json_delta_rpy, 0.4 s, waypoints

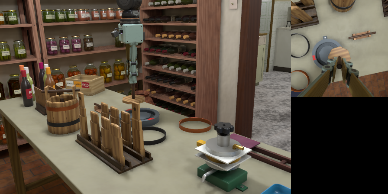R 980 174 966, 2 -1 -100, 82 -58 2, 14. Base. Camera 173 1146 1243, 58 -77 -28, -80 -59 -4

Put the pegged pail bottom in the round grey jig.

{"arm": {"position": {"x": -54.9, "y": 32.9, "z": -21.4}, "rotation": {"roll": 0.2, "pitch": 1.5, "yaw": -6.6}, "grip": 0.00}, "base": {"forward": -0.1, "left": 0.0, "turn_left": 0.0}}
